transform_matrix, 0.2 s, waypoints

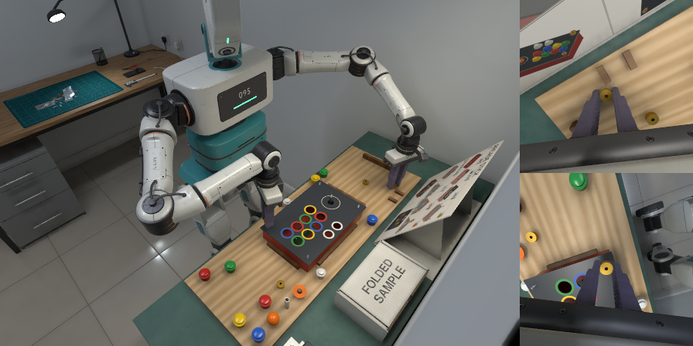R 362 -134 907, -1 -1 -100, -88 47 0, 22. L 552 358 830, 0 0 -100, -38 -93 0, 22. Base. Camera 813 -588 1681, -54 51 -67, 72 70 -4
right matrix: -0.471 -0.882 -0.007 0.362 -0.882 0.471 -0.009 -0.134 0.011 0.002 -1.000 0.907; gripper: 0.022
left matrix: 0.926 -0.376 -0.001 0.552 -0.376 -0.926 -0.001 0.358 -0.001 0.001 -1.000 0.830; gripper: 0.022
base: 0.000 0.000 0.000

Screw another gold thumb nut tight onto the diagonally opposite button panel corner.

right matrix: -0.473 -0.881 -0.006 0.362 -0.881 0.473 -0.008 -0.134 0.010 0.002 -1.000 0.906; gripper: 0.000
left matrix: 0.926 -0.376 0.000 0.552 -0.376 -0.926 0.000 0.358 0.000 0.000 -1.000 0.833; gripper: 0.000
